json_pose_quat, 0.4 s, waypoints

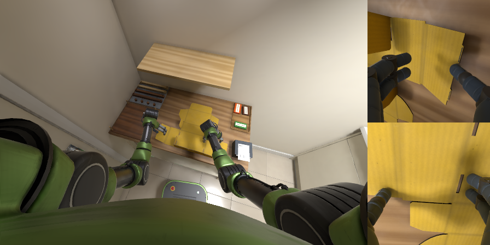R 492 -153 18, 0 1 -100, -2 100 1, 106, tips 0 -63 145, 12 60 146, -12 60 146. L 489 239 68, -6 -39 -92, 15 91 -40, 55, tips 0 39 146, 12 -32 146, -12 -33 146. Base. Head 8 61. Camera 94 13 981, 48 6 -87, 14 -99 0
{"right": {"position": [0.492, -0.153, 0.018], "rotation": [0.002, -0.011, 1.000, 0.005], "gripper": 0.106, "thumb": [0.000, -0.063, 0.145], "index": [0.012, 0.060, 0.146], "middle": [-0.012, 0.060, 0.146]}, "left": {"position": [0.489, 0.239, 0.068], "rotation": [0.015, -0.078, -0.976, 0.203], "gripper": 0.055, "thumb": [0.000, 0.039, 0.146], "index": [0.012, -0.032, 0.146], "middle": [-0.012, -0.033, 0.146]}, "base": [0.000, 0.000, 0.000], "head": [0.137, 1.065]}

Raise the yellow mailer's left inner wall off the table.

{"right": {"position": [0.490, -0.153, 0.007], "rotation": [0.001, -0.013, 1.000, 0.004], "gripper": 0.104, "thumb": [0.000, -0.061, 0.146], "index": [0.012, 0.060, 0.147]}, "left": {"position": [0.486, 0.218, 0.094], "rotation": [0.023, -0.080, -0.953, 0.293], "gripper": 0.034, "thumb": [0.000, 0.018, 0.143], "middle": [-0.012, -0.033, 0.147]}}
